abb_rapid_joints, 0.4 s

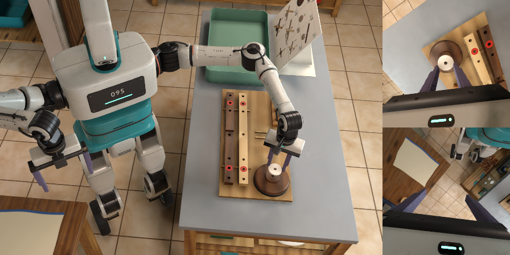R joints -25 132 52 110 131 -93 48, 364 -248 1164, 0 0 -100, 0 100 0, 128. L joints 104 59 -109 73 -81 85 -40, 518 456 956, 0 0 -100, -79 -62 0, 45. Torso joints 376. Base. Camera 1088 -214 2225, -54 29 -79, 46 89 1
T_ROB_R: MoveAbsJ [-25.1,131.8,52.1,109.6,131.4,-93.0,48.4], vmax, fine, tool0;
T_ROB_R: g_MoveTo 128.0;
T_ROB_L: MoveAbsJ [103.8,59.5,-109.1,72.9,-81.3,85.1,-39.8], vmax, fine, tool0;
T_ROB_L: g_MoveTo 45.5;
Set_torso [376.5];
Set_base [0.0,0.0,0.0];

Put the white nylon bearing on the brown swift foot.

T_ROB_L: MoveAbsJ [102.7,59.5,-109.2,73.0,-81.5,83.8,-39.8], vmax, fine, tool0;
T_ROB_L: g_MoveTo 35.6;
Set_base [-0.2,0.0,0.0];
